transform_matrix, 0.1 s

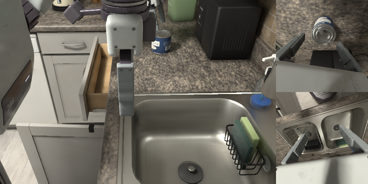R 383 -120 436, 0 0 -100, 0 100 0, 104. L 521 600 293, 24 -9 -97, 34 94 0, 104. Camera 392 -479 681, 2 82 -58, 100 -3 0
right matrix: -1.000 0.000 -0.002 0.383 0.000 1.000 -0.002 -0.120 0.002 -0.002 -1.000 0.436; gripper: 0.104
left matrix: -0.907 0.345 0.241 0.521 0.334 0.939 -0.085 0.600 -0.255 0.003 -0.967 0.293; gripper: 0.104

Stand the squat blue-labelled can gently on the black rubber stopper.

right matrix: -1.000 0.000 -0.001 0.383 0.000 1.000 -0.001 -0.120 0.001 -0.001 -1.000 0.436
left matrix: -0.907 0.345 0.241 0.523 0.334 0.938 -0.086 0.599 -0.256 0.002 -0.967 0.281
